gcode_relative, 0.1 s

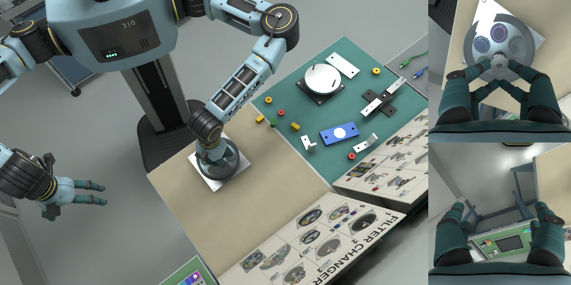R 528 -215 234, 0 0 -100, 0 100 0, 112, tips 19 -66 131, 19 66 131, -19 66 131, -19 -66 131. L 460 151 80, 0 0 -100, 66 75 0, 23, tips 18 19 130, 19 -21 131, -19 -6 127, -19 6 126. Base. Camera 827 139 995, -41 3 -91, 28 96 -10

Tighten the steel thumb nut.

T2 G91 G1 X-3.7 Y-1.6 Z0.1 A0.0 B0.0 C-12.6 S8.3
